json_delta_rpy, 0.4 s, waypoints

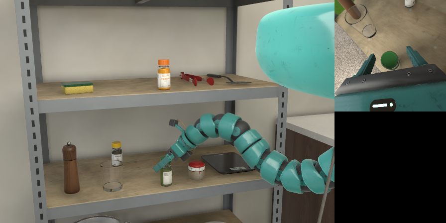R 669 312 877, 42 58 -69, 81 -59 0, 86. Camera -539 642 1328, 94 -27 -20, -28 -96 -1

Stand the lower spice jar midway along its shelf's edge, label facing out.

{"arm": {"position": {"x": -1.2, "y": -0.4, "z": 1.4}, "rotation": {"roll": 0.1, "pitch": -0.1, "yaw": 5.5}}}
